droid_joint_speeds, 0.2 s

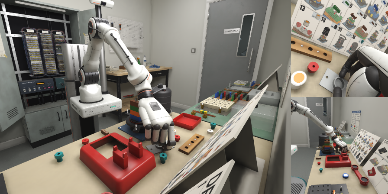R joints -2 31 97 -37 19 38, 765 11 6, 3 -1 -100, 98 -21 3, 17, tips 24 39 154, 25 90 157, 9 64 90, -15 61 80, -31 59 73. Torso joints 465. Base. Camera 1123 -361 361, -74 61 -29, 63 77 1

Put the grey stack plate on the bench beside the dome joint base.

[0.00, 0.00, -0.01, 0.02, 0.01, -0.03, 0.98, -0.002, -0.035, 0.012, -0.006, 0.037, 0.012, 0.000, -0.006, 0.004, 0.000, 0.000, 0.000, 0.001, 0.001, -0.001, 0.000, 0.000, 0.000, 0.00]
